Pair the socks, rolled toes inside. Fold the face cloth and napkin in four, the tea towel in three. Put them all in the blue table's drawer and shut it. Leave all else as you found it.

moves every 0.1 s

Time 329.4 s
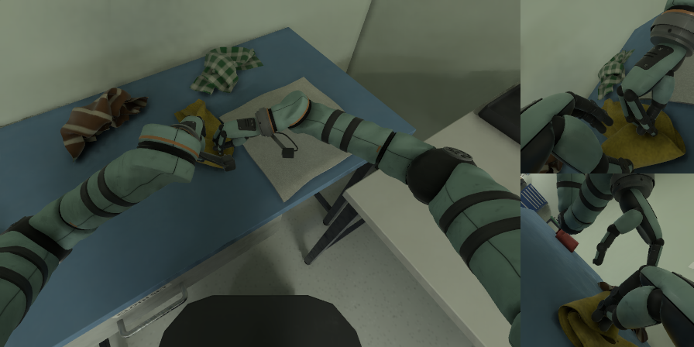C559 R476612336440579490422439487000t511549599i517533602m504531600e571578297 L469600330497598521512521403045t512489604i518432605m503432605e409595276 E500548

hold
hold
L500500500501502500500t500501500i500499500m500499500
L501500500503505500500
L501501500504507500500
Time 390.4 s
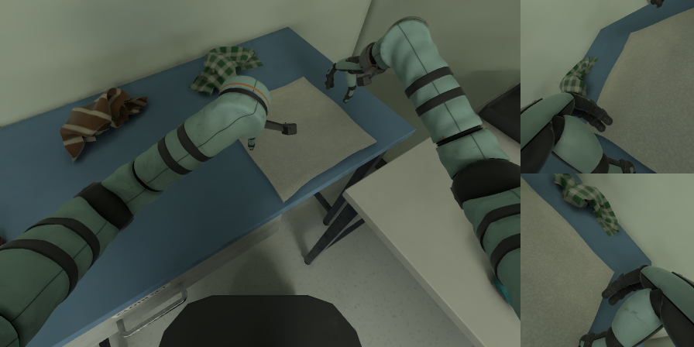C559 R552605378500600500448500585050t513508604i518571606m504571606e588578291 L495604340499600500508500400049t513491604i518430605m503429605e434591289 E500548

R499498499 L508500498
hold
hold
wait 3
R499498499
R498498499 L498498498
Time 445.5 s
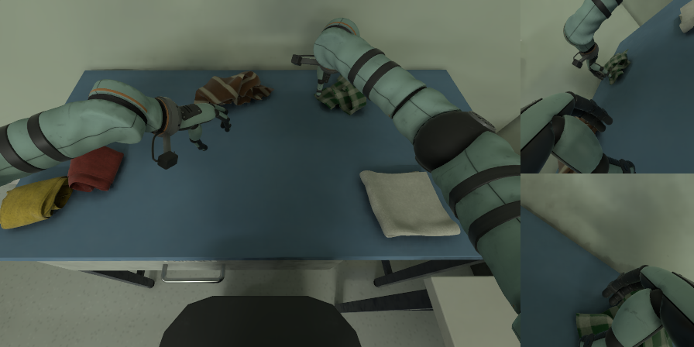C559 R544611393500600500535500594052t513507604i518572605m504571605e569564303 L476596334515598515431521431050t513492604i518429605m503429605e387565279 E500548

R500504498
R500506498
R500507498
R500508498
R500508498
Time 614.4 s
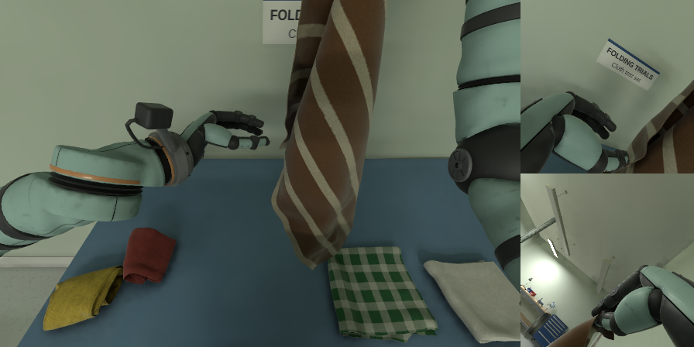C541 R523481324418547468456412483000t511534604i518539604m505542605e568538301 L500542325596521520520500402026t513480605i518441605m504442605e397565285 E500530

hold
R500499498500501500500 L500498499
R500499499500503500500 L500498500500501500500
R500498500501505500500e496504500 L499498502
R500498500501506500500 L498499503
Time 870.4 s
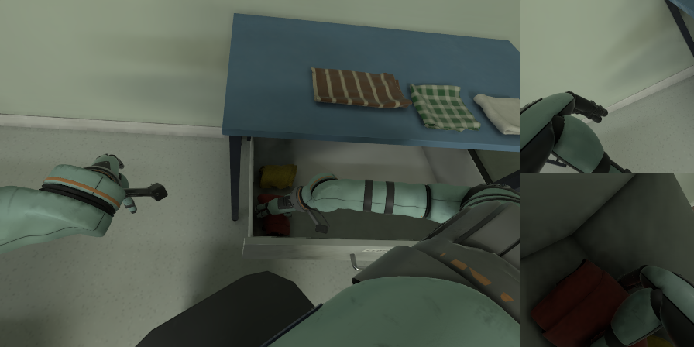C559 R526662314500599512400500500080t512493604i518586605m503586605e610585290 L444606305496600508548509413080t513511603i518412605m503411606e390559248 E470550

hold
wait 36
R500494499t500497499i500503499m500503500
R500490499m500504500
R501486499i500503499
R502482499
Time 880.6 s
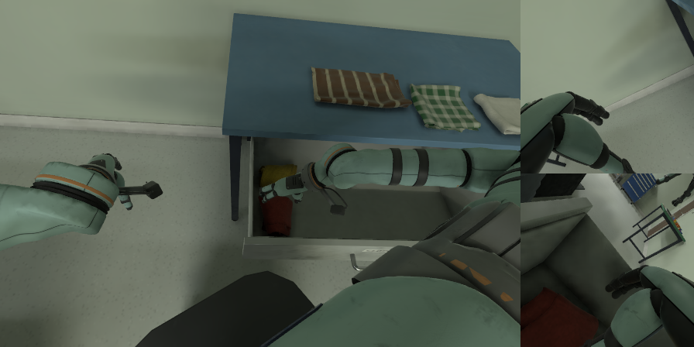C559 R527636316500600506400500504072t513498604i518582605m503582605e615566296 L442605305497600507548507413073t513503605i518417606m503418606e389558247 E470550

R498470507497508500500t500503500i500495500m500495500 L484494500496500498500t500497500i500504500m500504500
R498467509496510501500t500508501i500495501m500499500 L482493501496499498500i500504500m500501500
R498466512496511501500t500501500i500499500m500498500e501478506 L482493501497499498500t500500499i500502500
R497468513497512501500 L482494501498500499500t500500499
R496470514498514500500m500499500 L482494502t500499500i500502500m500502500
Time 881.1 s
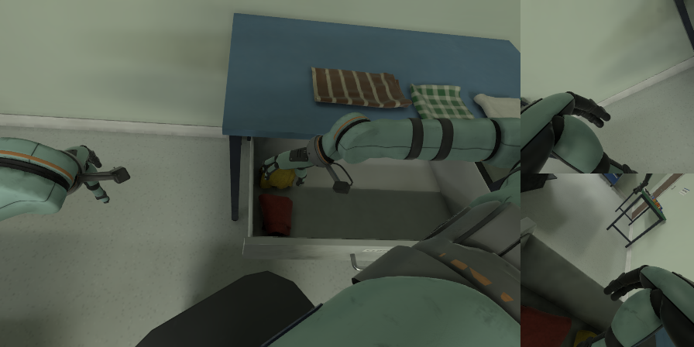C559 R526621321500600500402499522065t513502605i518578606m504579605e616554299 L433602305500600501549501413067t513501605i517421606m503421606e384554241 E470550

R491473514499514500500 L483494502499500500500t500489501i500508500m500505499
R486476514500514500500 L484494503t500497500i500501500m500501500
R480479515501514500500 L486495504t500501500i500497500m500498500
R475480514501514500500 L487496504t500505499
R472482513500514500500 L488496504m500499500
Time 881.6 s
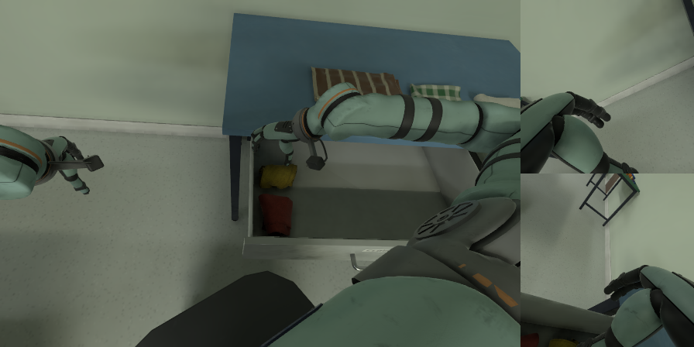C559 R515607331500600499413500550066t513500605i518579606m504579605e610557307 L424600308500600500549500413065t513499605i518422606m503421605e381552237 E470550

R470484513500513500500 L489496505
R469486512501512500500 L491496505
R468487511501511501500 L492496504
R468489511500511501500 L492497504
R467490511500511500500 L493497505
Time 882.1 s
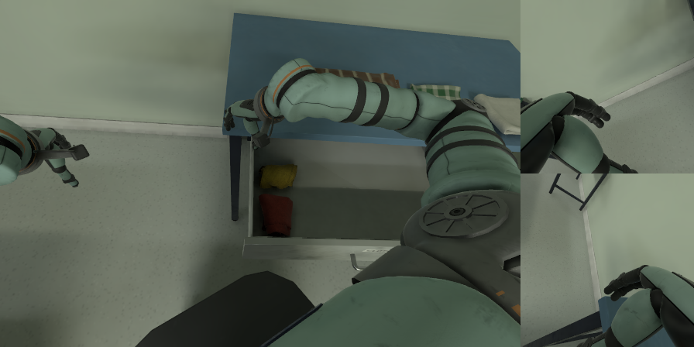C559 R498601338500600499427501568066t513500605i518579606m504579605e591567320 L419599311500600500549500413066t513500604i518421606m503421605e381551235 E470550

R467491510501511500500 L494497505
R467492510501511500500 L495497504
R467493510501511500500 L495497504
R467494510501510500500 L495498505
R468495509500509501500 L496498505
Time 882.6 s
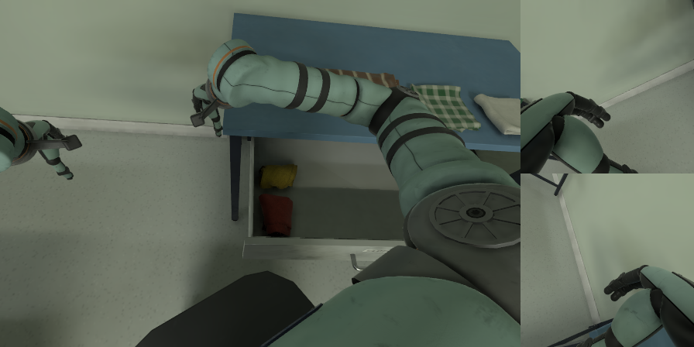C559 R479598344500600499442501582066t513500605i518579606m504579605e568570329 L417598315500600500549500413066t513500604i518421606m503421605e381551236 E470550

R471497509500509501500 L496498504
R477498507501507500500 L498498503
R485498504501505500500 L499498502
R494498501
R499498499
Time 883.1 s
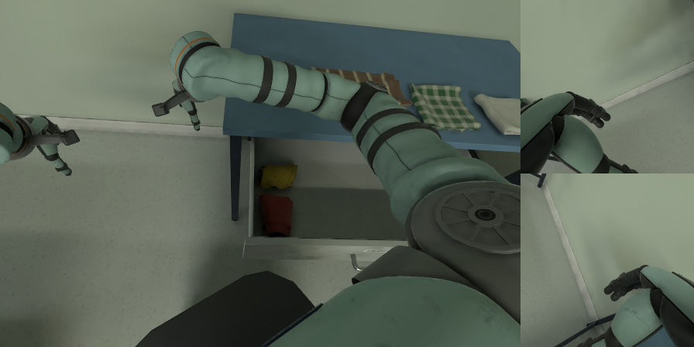C559 R470598347500600500451500587066t513500605i518579606m504579605e555570331 L416598316500600500549500413066t513500604i518421606m503421605e381551236 E470550

hold
hold
L500498499
hold
hold
L501498499
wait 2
B500500499
B498496491
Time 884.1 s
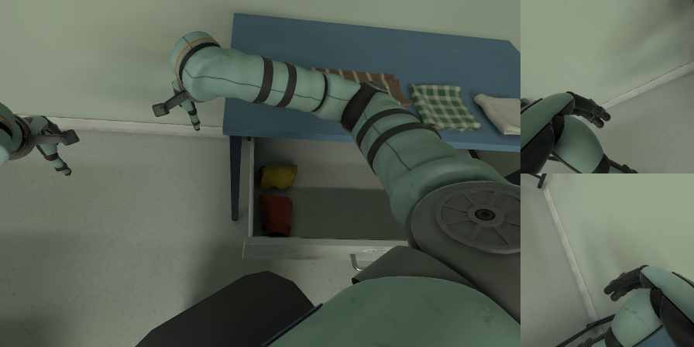C559 R470598347500600500451500587066t513500605i518579606m504579605e555570331 L415598316500600500549500413066t513500604i518421606m503421605e381551236 E470550

B494488476
L504497500 B490481460
B486475447
B484471439
B483469435
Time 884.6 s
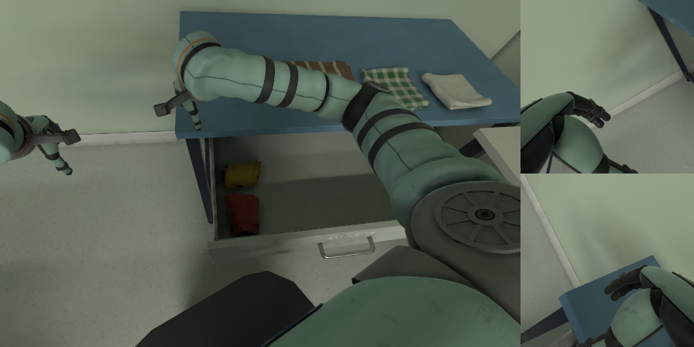C559 R471598347500600500451500587066t513500605i518579606m504579605e561570330 L416598316500600500549500413066t513500604i517421606m503421605e385551240 E470550

B483469435
B485472441
B488477451
R498498499500500500500 B491484465
B495492481
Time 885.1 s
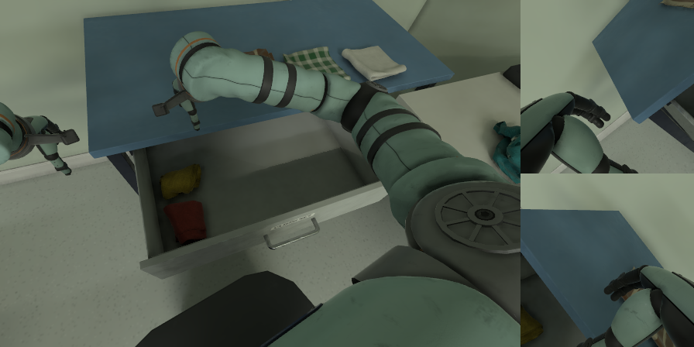C559 R470598347499600499451500587066t513500605i518579606m504579605e553570330 L415598316499600500549500413066t513500604i517421606m503421605e380551236 E470550

B499494493
B500485495
B500472491
B499460485
L510496503500500501500 B499450481
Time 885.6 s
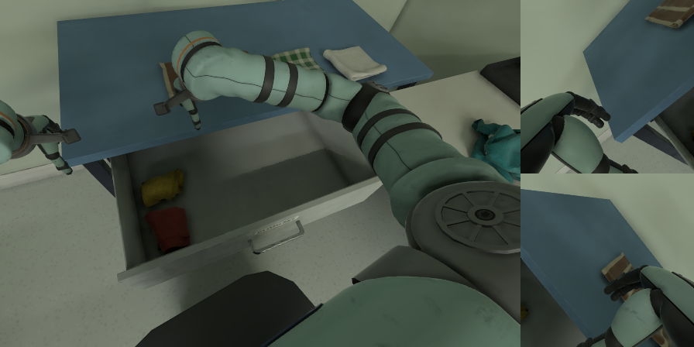C559 R471597348500600500451500587066t513500605i518579606m504579605e562570333 L417598317501600500549500413066t513500604i517421606m503421605e387551240 E470550

B499444479
R500499498 B498442478
B498443478
B499448480
L499498498 B499456483
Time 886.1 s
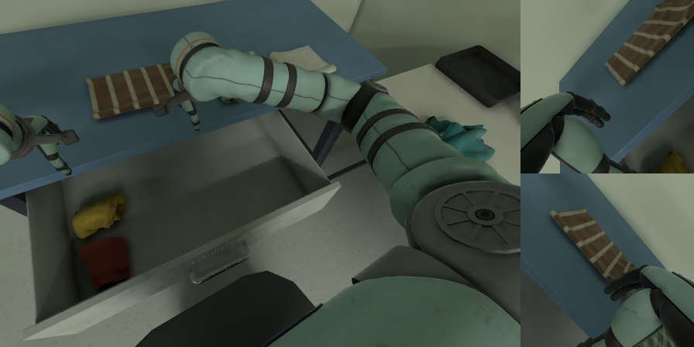C559 R470598347500600500451500587066t513500605i518579606m504579605e558570332 L416598316500600500549500413066t513500604i517421606m503421605e383551238 E470550

B499467487
B500481493
hold
hold
hold
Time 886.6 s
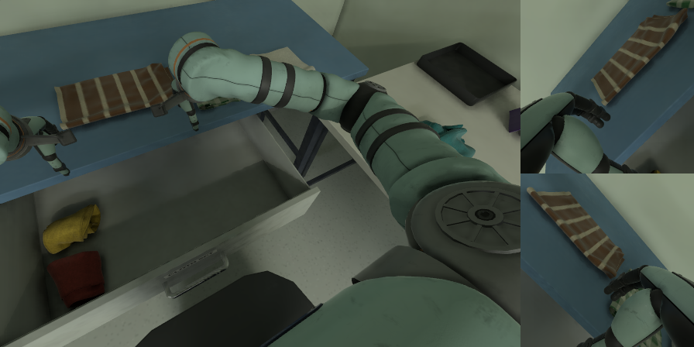C559 R469598347500600499451500587066t513500605i518579606m504579605e553570330 L415598316500600500549500413066t513500604i517421606m503421605e380551235 E470550

hold
hold
hold
hold
hold
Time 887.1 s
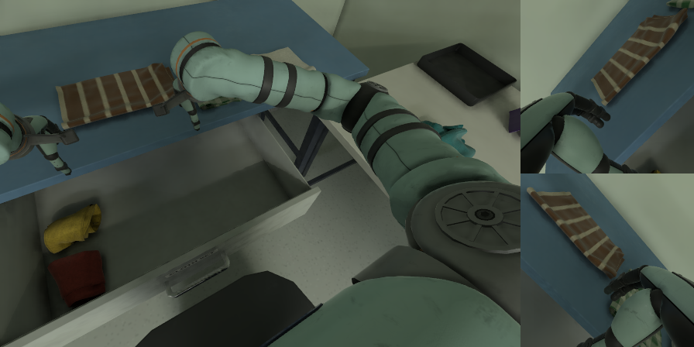C559 R470598347500600500451500587066t513500605i518579606m504579605e555570331 L415598316500600500549500413066t513500604i517421606m503421605e381551236 E470550

hold
hold
E506500
E527500
E558500
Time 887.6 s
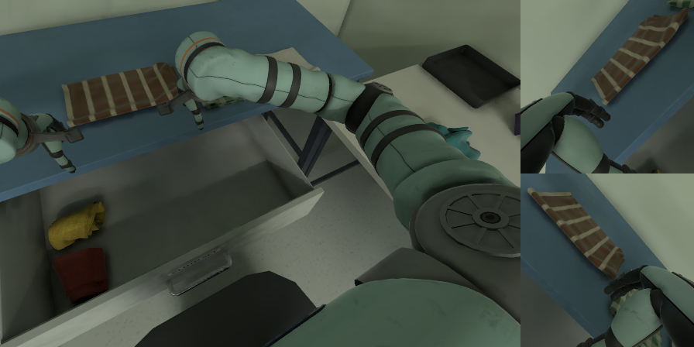C559 R474598348500600500454500589066t513500605i518579606m504579605e558570329 L418598319500600500546500411066t513500604i517421606m503421605e381551240 E472550

E585500
E597500
E588500
E560500
hold
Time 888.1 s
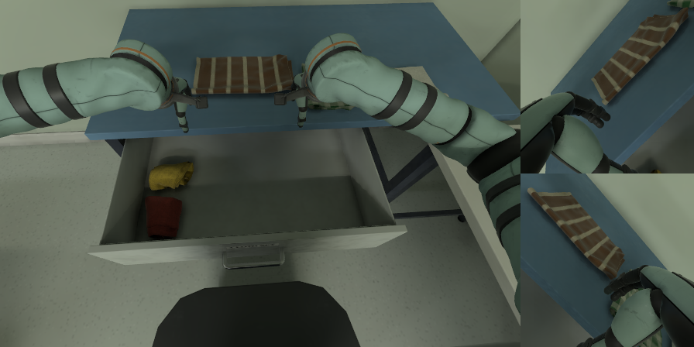C561 R526597348500600500496500600066t513500605i518579606m504579605e595570295 L464597346500600500504500400066t513500604i517421606m503421605e397551290 E498550

hold
hold
hold
hold
hold
R500498504t500501500m500498500 L500498504t500498500m500502500
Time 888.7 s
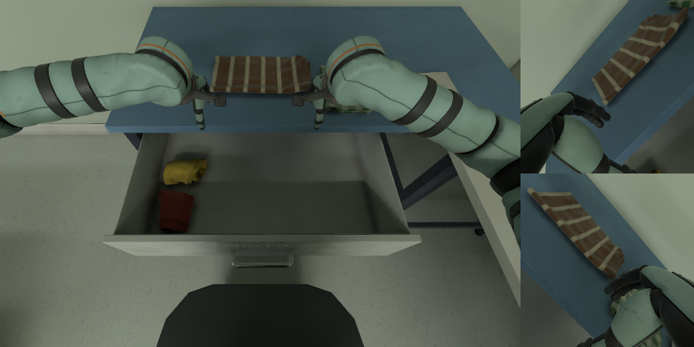C561 R531597347500600500500500600066t513500605i518579606m504579605e597570291 L468597347500600500500500400066t513500604i517421606m503422605e399551294 E500550

R500498511t500503500i500499500m500499500 L501498511t500497500m500501500
R499499519t501512501i500493501m500496500 L501499519t500488501i500506501m500504500
R499499525t500502500i501500500m500499500 L502499526t500499500i501500500m500501500
R499499529t500509500i500495500m500496500 L502499529i500501500
R499499530t500495499i500501499m500501500 L502499530i500499499
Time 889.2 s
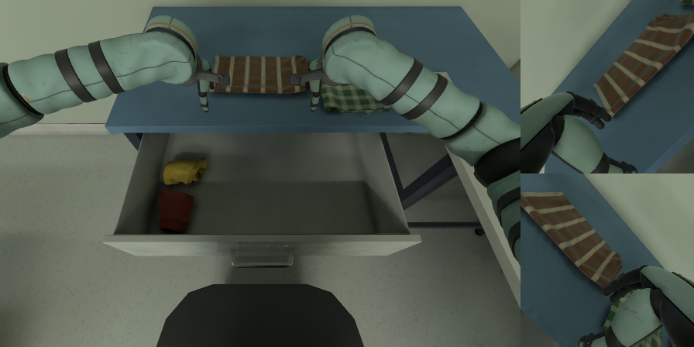C561 R531597361500600499500501600054t513508605i518575606m504575605e592569294 L469598361500600499500499400060t513496605i518423606m503424605e404552297 E500550

R500499530m500501500 L501499531
R499499530 L501499531501501500500
R499500531501501499500t500497500 L501500531
R500501531i500501500 L501501531
R500502531 L501501530
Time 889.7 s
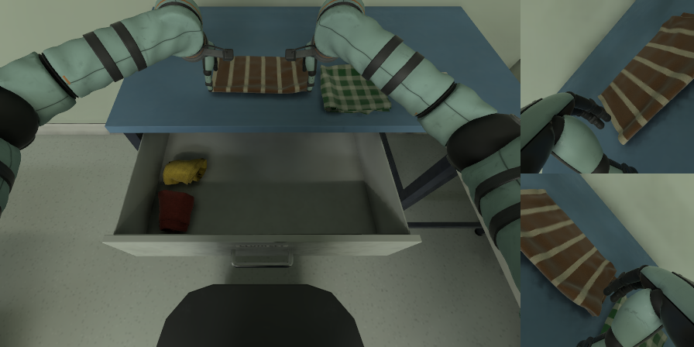C561 R531599378500600499501501600062t513502604i518576605m504577605e581566300 L470599379500600499499499400061t513498604i518423605m503424605e415553302 E500550

R500503530 L501503530
R500508528 L500509528
R500514525 L500514525
R500518522 L500517522
R500518518 L501518519
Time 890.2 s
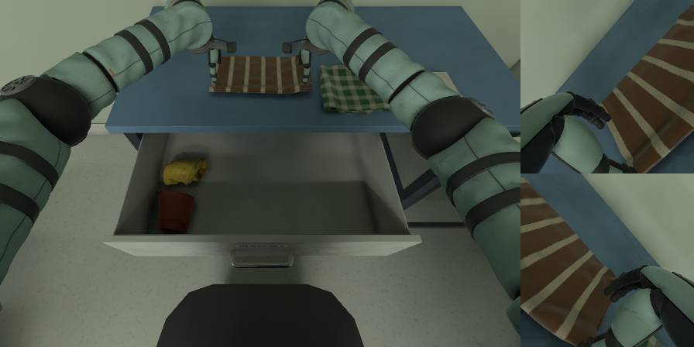C561 R530605392500600499501501600062t513502604i518577605m504577605e567563304 L470605392500600499499499400061t513498604i518423605m503424605e431556305 E500550

R500514513 L501515513
R501509508 L500510507
R501504502 L500504502
hold
hold
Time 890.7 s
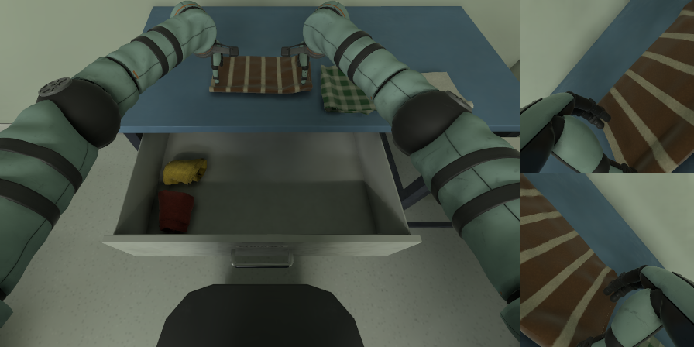C561 R531610397500600500501500600062t513502604i518577605m504577605e559561305 L470611397500600500499500400061t513498604i518423605m503424605e440557306 E500550

hold
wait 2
R500498496 L500498496
R501498495 L500498495
hold
hold
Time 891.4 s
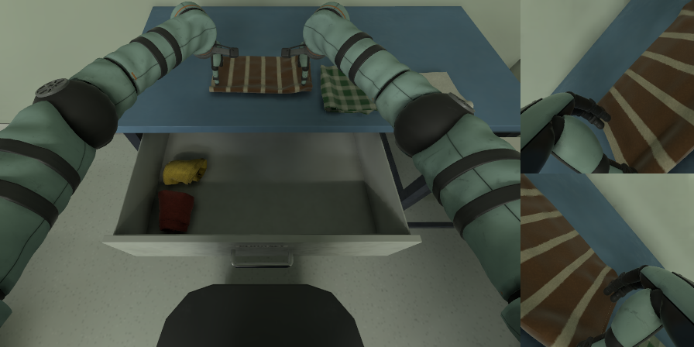C561 R531610396500600500501500600062t513502604i518577605m504577605e560562304 L470611397500600500499500400061t513498604i518423605m503424605e439557306 E500550

R501499497
R500500498 L500500497
R500501500 L501502498
R500502500 L501502499
R500503499 L500503499
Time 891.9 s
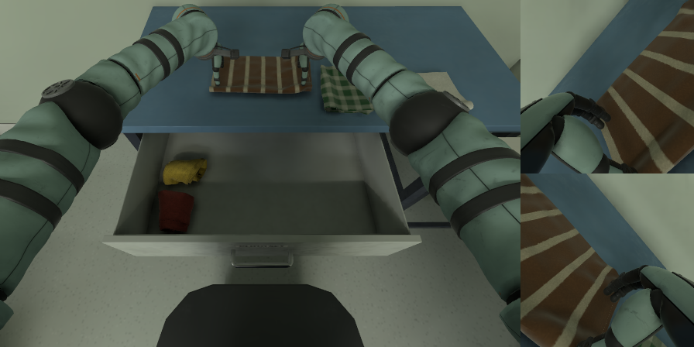C561 R531612397500600500501500600062t513502604i518577605m504577605e558561305 L471612397500600500499500400061t513498604i518423605m503424605e441557306 E500550

R500504499 L500504498
R501504498 L500504497
R500504497 L500504496
R500504496 L500504496
R501503496 L500503497
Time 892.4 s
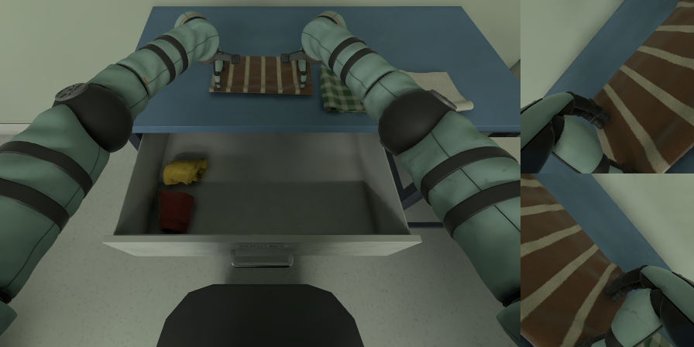C561 R531615398500600500501500600062t513502604i518577605m504577605e554561305 L471615398500600500499500400061t513498604i518423605m503424605e444559305 E500550

R501502496 L500502497
R500501496 L500501496
hold
hold
hold
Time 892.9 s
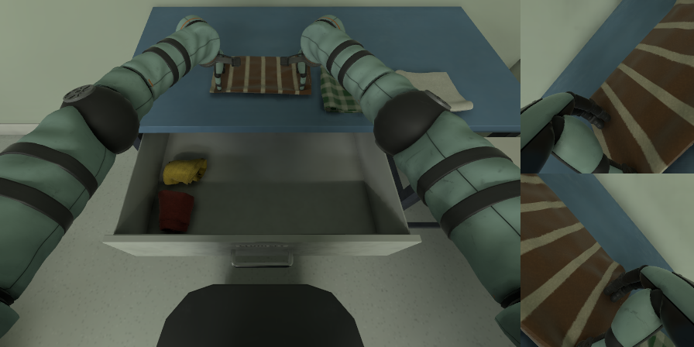C561 R531617398500600500501500600062t513502604i518577605m503577605e552561305 L471617398500600500499500400062t513498604i518423605m503423605e446559305 E500550

hold
hold
R501499496 L499499496
R501501496 L499500496
hold
Rt499500500
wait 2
Rt500505500i500495500m500495500 Lt500495500i500505500m500505500
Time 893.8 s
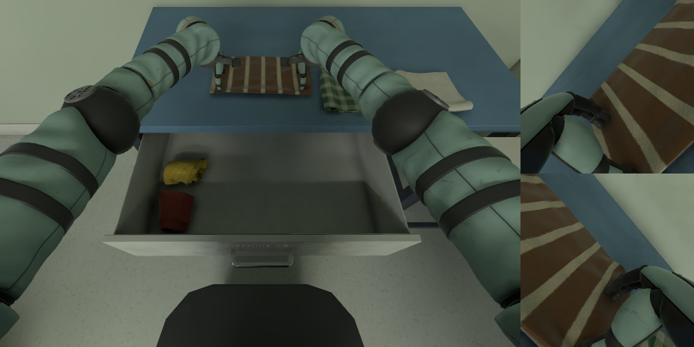C561 R531617399500600500501500600062t513502604i518577605m504577605e551560305 L471617398500600501499501400062t513498604i518423605m503423605e446559306 E500550

hold
Rt500505500i500495500m500495500 Lt500495500i500505500m500505500
Rt500505500i500495500m500495501 Lt500495500i500505500m500505500
Rt500505500i500495500m500495501 Lt500495500i500505500m500505500
Rt500505500i500495500m500495500 Lt500495500i500505500m500505500
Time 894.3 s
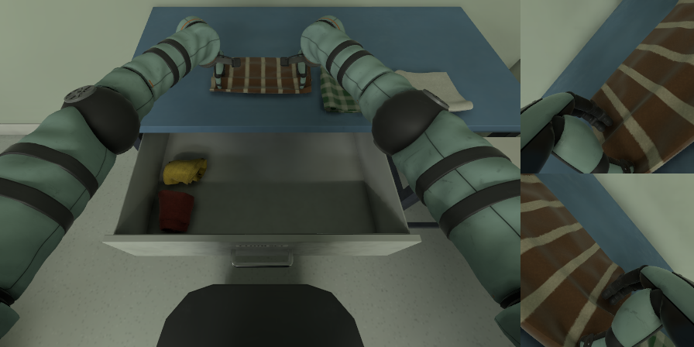C561 R531617399500600500501500600049t513508604i518569605m504571605e551560305 L471617398500600501499501400047t513490604i518432605m503429605e446559306 E500550

Rt500505500i500495500m500495500 Lt500496500i500505500m500505500
Rt500505500i500495500m500495500 Lt500496500i500505500m500505501
Ri500495500m500495500 Lt500496500i500505500
Rt500504500i500495500m500495500 Lt500496500i500505500m500505500
Rt500504500i500495500 Lt500496500i500505500m500505500
